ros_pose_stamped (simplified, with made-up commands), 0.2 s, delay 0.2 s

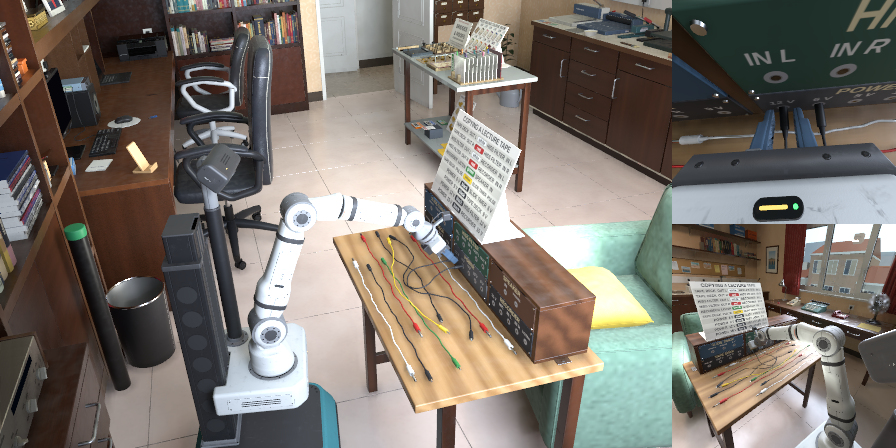R 687 132 801, 63 10 -77, 16 -99 0, 24. Camera 257 -1567 1862, 3 88 -47, 100 -7 -7
pose: {position: {x: 0.6873, y: 0.1324, z: 0.8011}, orientation: {x: -0.937, y: -0.074, z: -0.339, w: 0.029}}
gripper: {position: 0.0235}

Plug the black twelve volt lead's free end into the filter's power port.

pose: {position: {x: 0.6543, y: 0.1149, z: 0.8284}, orientation: {x: -0.939, y: -0.043, z: -0.340, w: 0.017}}
